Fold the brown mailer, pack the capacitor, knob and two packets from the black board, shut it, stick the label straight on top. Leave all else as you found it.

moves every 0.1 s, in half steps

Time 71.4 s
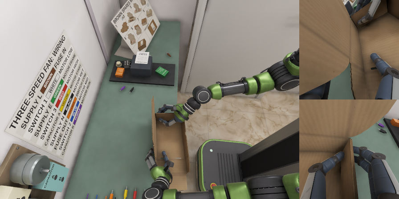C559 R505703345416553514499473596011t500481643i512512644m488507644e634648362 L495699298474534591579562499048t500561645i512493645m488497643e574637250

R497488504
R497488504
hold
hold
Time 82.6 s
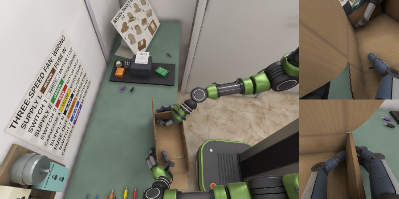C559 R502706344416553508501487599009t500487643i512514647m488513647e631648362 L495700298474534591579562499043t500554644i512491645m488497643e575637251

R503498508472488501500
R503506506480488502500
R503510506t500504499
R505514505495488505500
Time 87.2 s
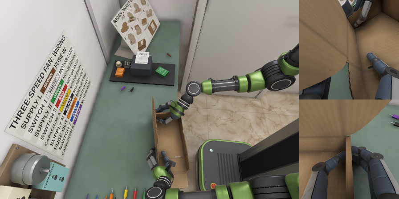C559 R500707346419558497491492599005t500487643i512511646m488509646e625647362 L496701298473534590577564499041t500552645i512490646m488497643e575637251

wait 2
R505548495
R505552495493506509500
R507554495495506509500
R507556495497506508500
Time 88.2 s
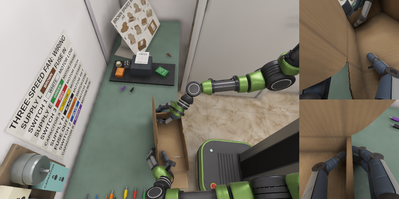C559 R500706345418557498490489599005t500487643i512511647m488509646e625647362 L496701298473534590576564499041t500552645i512490646m488497643e575637251

hold
hold
R508548497491510505500t500505498i500492497m500492497 L494524501496500502500t500514498
R506530497487510506500t500507497i500490496m500490496 L494526501496500499500
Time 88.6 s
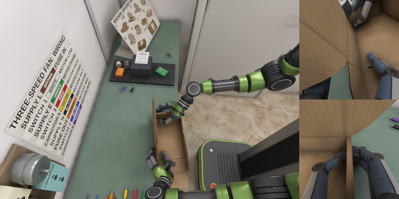C559 R500707346418558498490489599005t500487643i512511647m488509646e625647362 L496701298473534590577564499041t500552645i512490646m488497643e575637251

R505514495485510506500 L492526501493500495500
R507500495483512508500t500508497i500490496m500490496 L492526499493500495500
R517496492485516512500 L494526499491500495500
R527494493496516515500 L494526499492498497500i500504499
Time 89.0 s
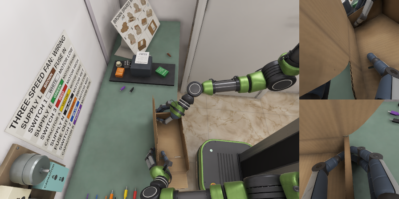C559 R501706346419558499497497600005t500487644i512509646m488509647e627648362 L495701298477537590582557497039t500552645i512494644m488497643e572635251

R535494492499522512500 L498526498492498501500t500514498i500503499
R539496491501524510500
R531500492501520508500
R519500494 Lt500514498
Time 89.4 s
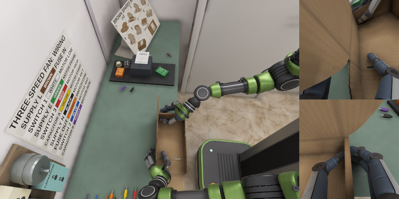C559 R507706346418557508508497600005t500487644i512509646m488509647e635648362 L494702298478539590584555497039t500553645i512496643m488497643e570634251

hold
hold
hold
R498500498500500500500 L498502498500500500500
hold
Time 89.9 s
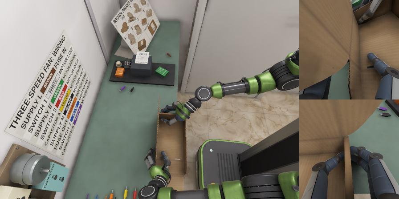C559 R507706346419558509509497600005t500487644i512509646m488509647e636648362 L494702298478539589584554497040t500554645i512496643m488497643e569634251

hold
L506504499t500514497
Lt500514497
hold
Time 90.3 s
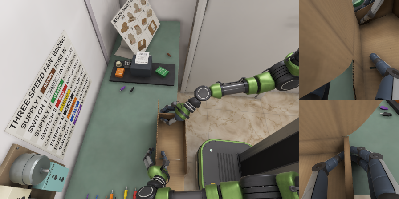C559 R507706346419558509509497600004t500487644i512509646m488508647e636648362 L493701298478538590584553497045t500559644i512496643m488497643e569634251

R504498498503502506500t500507497i500494497 L510512501497500506500t500514497
R506494497503502512500t500506498i500495498m500491496 L510522503497500508500t500514496
R510498497503504512500t500507497i500494498m500490496 L510526503495498511500
R514504496501508510500t500509496i500492497m500489495
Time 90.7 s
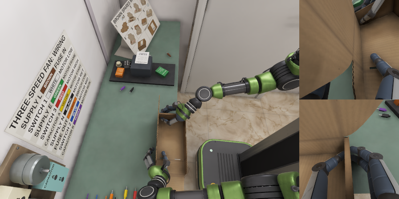C559 R507706346418557509509497600005t500487644i512509646m488508647e637647362 L493701298478538590584555497046t500561644i512496643m488497643e570634251

R514514496500508504500 Lt500514496
R510524497 Lt500514497
R507526495502502502500m500489495
R507526495502502502500i500492497 Lt500514497
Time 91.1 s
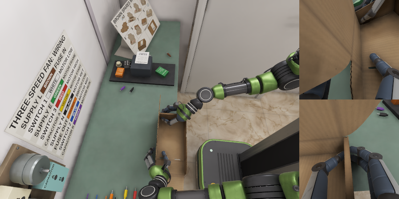C559 R508706346419557512512497599004t500487644i512508646m488508646e637647362 L494701299477539589584555497044t500559644i512496643m488497643e570634251

hold
L502524502t500514497
hold
hold
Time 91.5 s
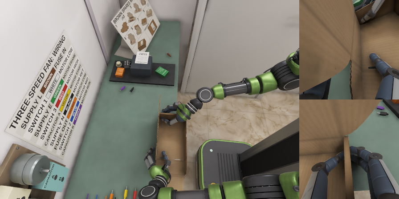C559 R509706346419558512512497599004t500487644i512508646m488508646e637647362 L494701299477539589584555497044t500558644i512496643m488497643e569634251

Rt500512495i500490495m500488494 L499502494496496502500t500478502i500473504m500473504
Rt500519491i500484492m500482491 L496482482496492499500t500469501
Rt500521490i500483492m500481491 L490472449498490496500t500466500i500475503m500475503
Ri500483492m500481491 L485468413501490496500t500486499i500485500m500485500
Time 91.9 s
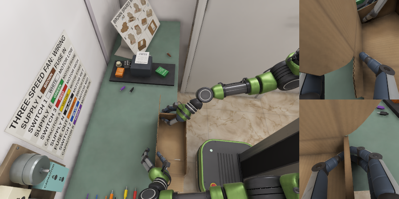C559 R508707346419558512512497599003t500487643i512508646m488508646e638648362 L493699294475541588585553500041t500530645i512471647m488472647e572636250

L486476387504492498500t500501500
Rt500520490 L485482379503496506500t500505500
L490488403501506528500t500505500
L496494436498520553500m500499500
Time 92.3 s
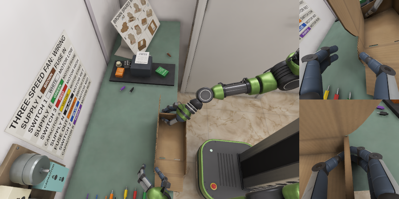C559 R508707346419558512513497599003t500487643i512508646m488508646e637648362 L491696278472538588583556502050t500534645i512466647m488466647e571634243

L504496469495530569500
L507498489491536576500
L508500497487540576500
L506500499485544576500
